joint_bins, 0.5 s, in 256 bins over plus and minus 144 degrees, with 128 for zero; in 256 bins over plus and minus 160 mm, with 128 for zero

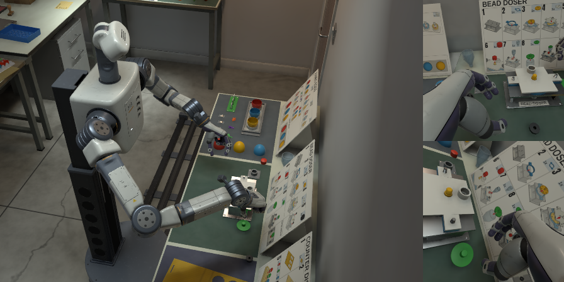R joints 52 37 -57 83 70 -58 -14, 620 -146 109, -2 3 -100, 66 75 0, 41, tips 15 19 124, 24 75 125, 6 75 125, -10 40 66, -21 40 59. L joints 7 41 -31 136 16 -70 79, 446 122 153, 16 -51 -84, -97 -26 -3, 45, tips 15 -17 125, 24 -77 126, 6 -77 126, -10 -40 66, -21 -39 59. Torso joints 758. Base. Camera 667 -1271 1405, -14 75 -64, 98 19 2

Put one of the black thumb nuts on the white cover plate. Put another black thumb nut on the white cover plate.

126 132 132 116 140 128 104 112 128 128 128 128 128 128 128 128 128 128 128 128 128 127 128 136 117 115 121 117 115 122 106 128 124 128 128 131 128 129 129 128 127 128 127 128 127 128 128 128 128 128
